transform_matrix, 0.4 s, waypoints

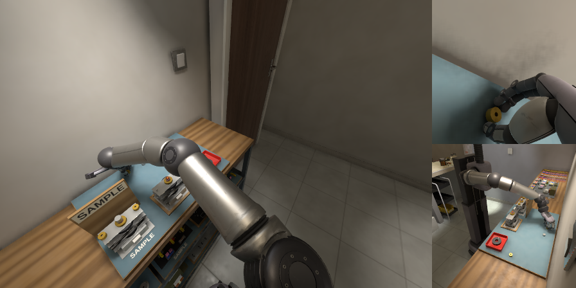R 691 -68 38, 0 0 -100, 94 -34 0, 24, tips 13 21 104, 20 58 105, 6 58 105, -8 34 55. Base. Camera 113 -58 584, 54 -51 -67, -69 -73 0
matrix: 0.335 0.942 0.001 0.691 0.942 -0.335 0.000 -0.068 0.000 0.001 -1.000 0.038; gripper: 0.024; thumb: 0.013 0.021 0.104; index: 0.020 0.058 0.105; middle: 0.006 0.058 0.105; ring: -0.008 0.034 0.055
base: 0.000 0.000 0.000

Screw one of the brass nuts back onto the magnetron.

matrix: 0.348 0.937 -0.001 0.691 0.937 -0.348 0.000 -0.068 -0.001 -0.001 -1.000 0.035; gripper: 0.015; thumb: 0.013 0.025 0.104; index: 0.020 0.052 0.105; middle: 0.006 0.052 0.105; ring: -0.008 0.034 0.056
base: -0.001 0.000 0.001
